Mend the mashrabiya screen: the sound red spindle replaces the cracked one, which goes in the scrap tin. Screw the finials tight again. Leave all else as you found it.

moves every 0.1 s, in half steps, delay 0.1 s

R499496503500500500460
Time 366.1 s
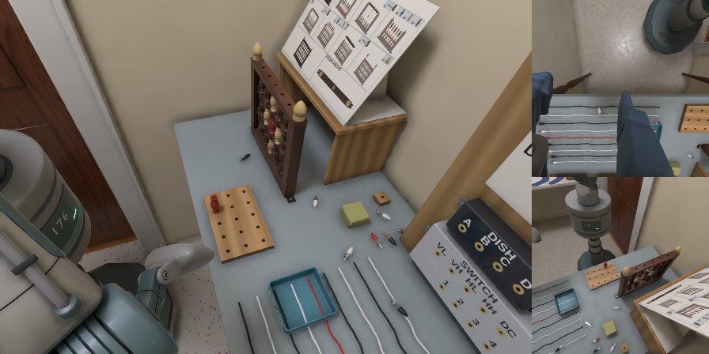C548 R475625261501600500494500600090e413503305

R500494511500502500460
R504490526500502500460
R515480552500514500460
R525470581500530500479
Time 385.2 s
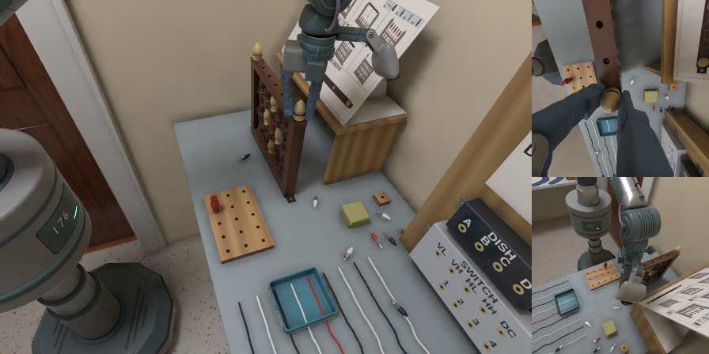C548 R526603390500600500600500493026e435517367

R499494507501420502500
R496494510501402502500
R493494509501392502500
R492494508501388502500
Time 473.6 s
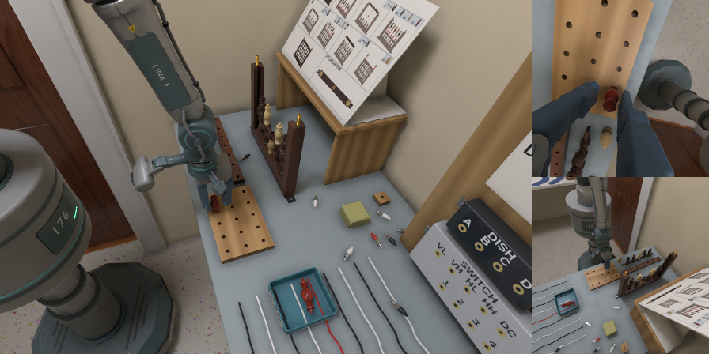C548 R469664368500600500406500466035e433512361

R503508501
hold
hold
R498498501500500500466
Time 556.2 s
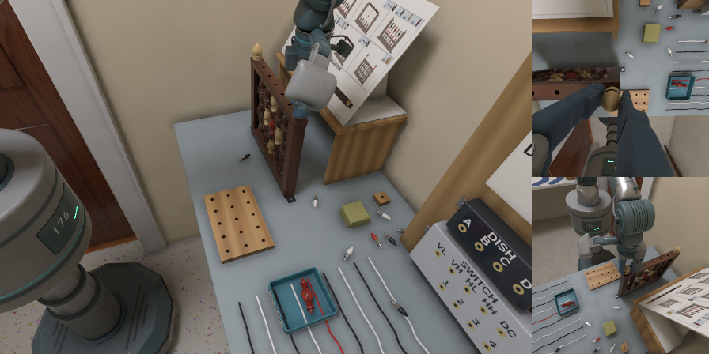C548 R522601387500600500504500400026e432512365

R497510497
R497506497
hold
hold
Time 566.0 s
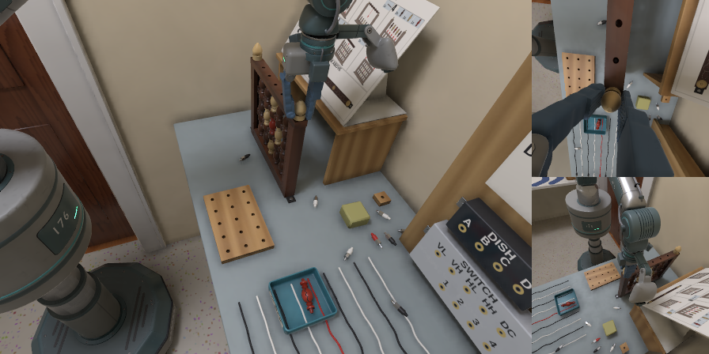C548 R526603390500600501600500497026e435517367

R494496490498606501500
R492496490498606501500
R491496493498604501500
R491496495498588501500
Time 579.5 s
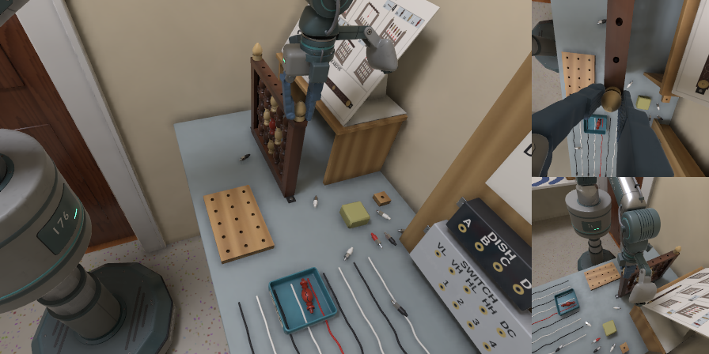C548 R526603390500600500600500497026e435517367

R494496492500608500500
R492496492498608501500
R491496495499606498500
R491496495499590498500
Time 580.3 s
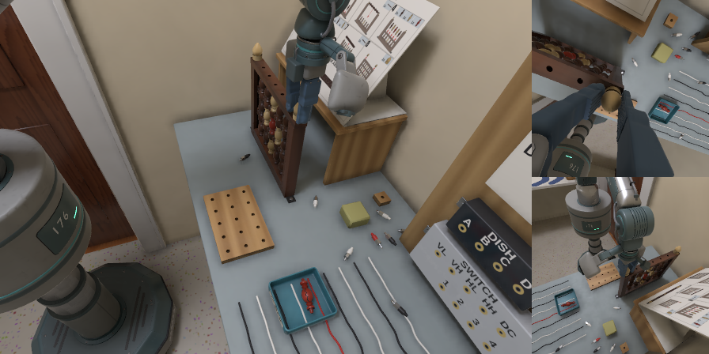C548 R523603387500600500545500411026e434514365

hold
R501496502502502499514
hold
hold
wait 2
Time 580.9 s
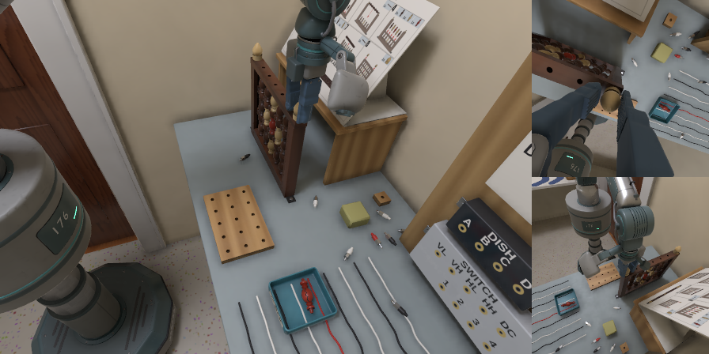C548 R524603387500600500545500411040e434515365

R496498502
hold
hold
R496490500
R498478496
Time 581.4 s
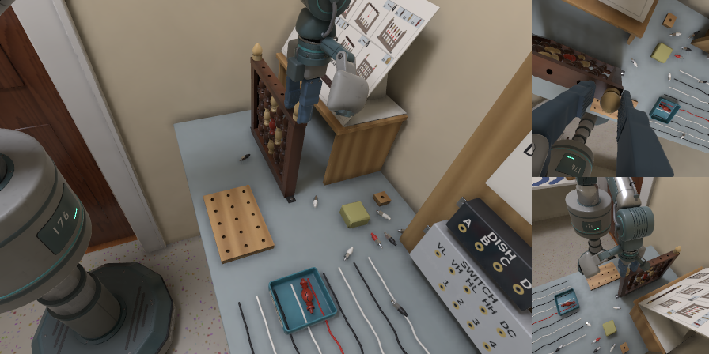C548 R524603387500600500544500410040e434514365

R498454494
R496428495
R478424494500494500540
R451440492500486500540
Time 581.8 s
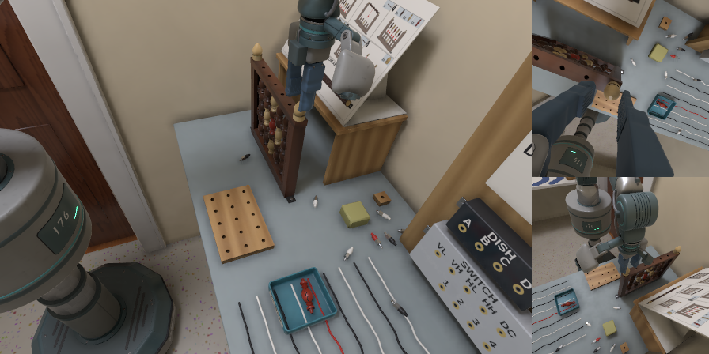C548 R523591386500600500546500411040e431510364

R421460487500476500540
R403474486500468500540
R396482485501464502518
R395486483501462502500
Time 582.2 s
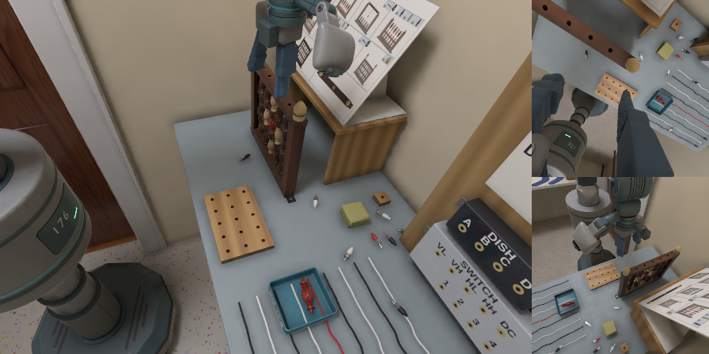C548 R505585384501600500563500423086e415494361

R398486484501462502500
R399486486498464501500
R415488488498472501500
R440490490501484502500
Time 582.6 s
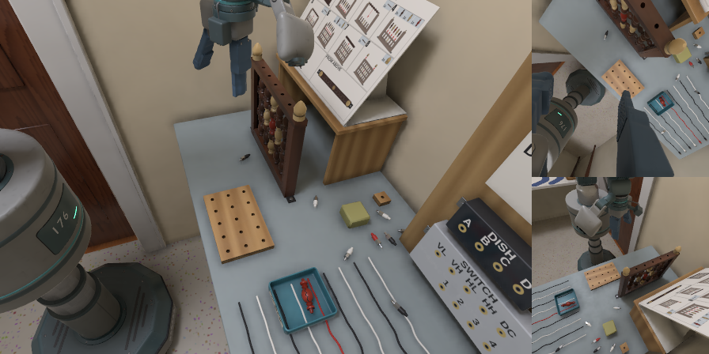C548 R485583381501600500581499441090e398484358

R467494494
R488496496
hold
hold
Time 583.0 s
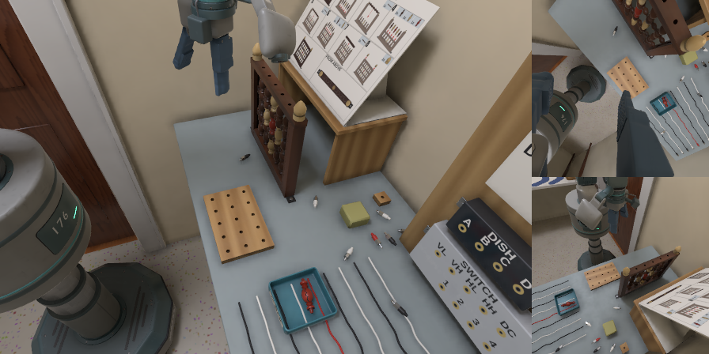C548 R481582380500600501582500443090e395482357

hold
hold
hold
hold
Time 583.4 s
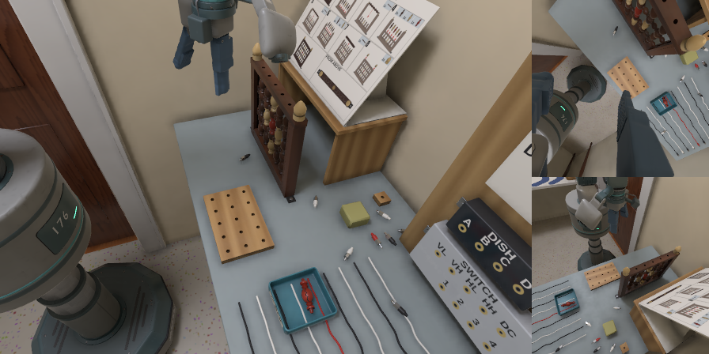C548 R481582380500600500582500443090e395482357

hold
hold
hold
hold
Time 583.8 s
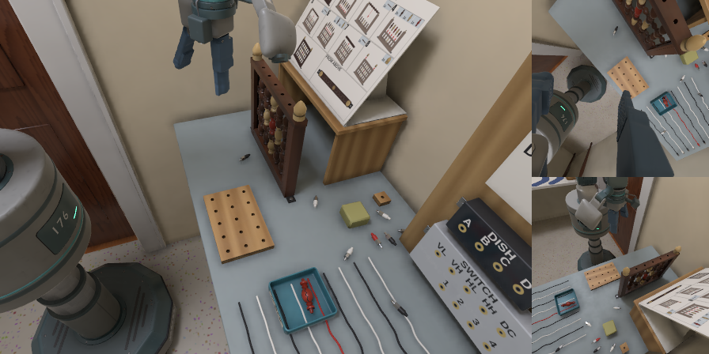C548 R481582380500600500582500443090e395482357

done
